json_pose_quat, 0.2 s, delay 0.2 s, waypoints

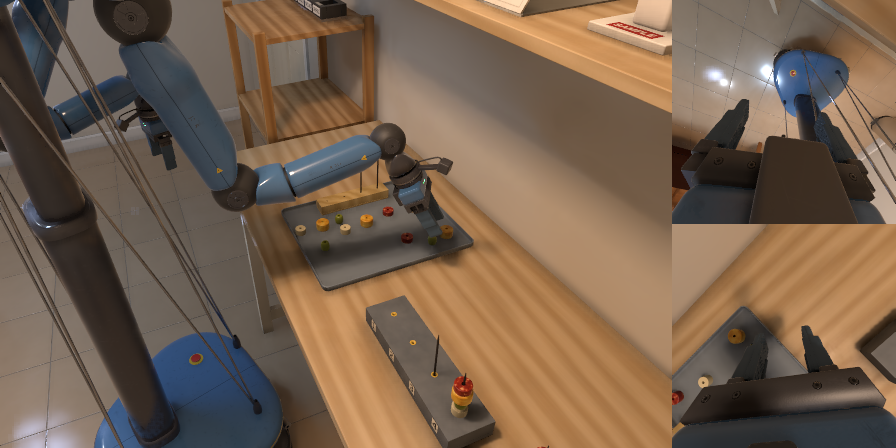R 537 -467 127, 32 -38 -87, -76 -65 0, 48. L 180 222 132, 0 0 -100, 0 -100 0, 94. Base. Camera -166 -1077 816, 46 65 -60, 80 -60 -4
{"right": {"position": [0.537, -0.467, 0.127], "rotation": [0.107, 0.878, -0.405, 0.233], "gripper": 0.048}, "left": {"position": [0.180, 0.222, 0.132], "rotation": [0.000, -1.000, 0.000, 0.000], "gripper": 0.094}, "base": [0.000, 0.000, 0.000]}

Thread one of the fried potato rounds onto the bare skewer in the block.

{"right": {"position": [0.623, -0.413, 0.083], "rotation": [0.088, 0.904, -0.339, 0.244]}, "left": {"position": [0.181, 0.222, 0.132]}}
